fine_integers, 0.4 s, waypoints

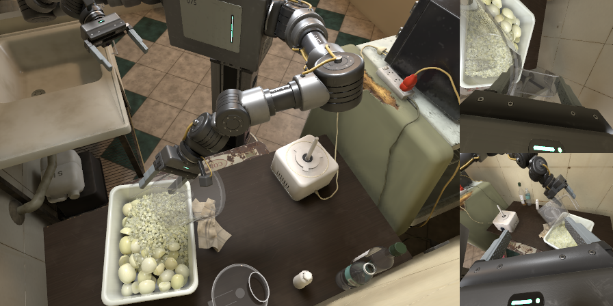R 419 -119 513, 31 87 -39, 95 -29 11, 110. L 675 104 368, 57 -46 -68, 42 -54 73, 80. Camera 916 389 1056, -50 -19 -84, -40 92 3
41882,-11949,51281,-17412,-13831,-12555,11000,67507,10350,36763,22180,8540,5182,7960

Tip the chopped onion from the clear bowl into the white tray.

41845,-11979,51319,-17410,-13835,-12563,11000,65724,11028,35432,25268,8573,5228,6993
